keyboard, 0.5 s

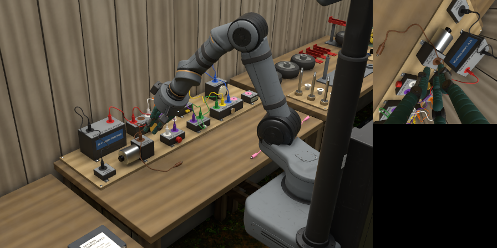R -116 796 1355, -44 84 33, -79 -18 -59, 21. Base. Camera 937, 0 50 87, 100 -1 0

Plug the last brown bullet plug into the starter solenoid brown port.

> d20 f2 s18 i2 q12 l21
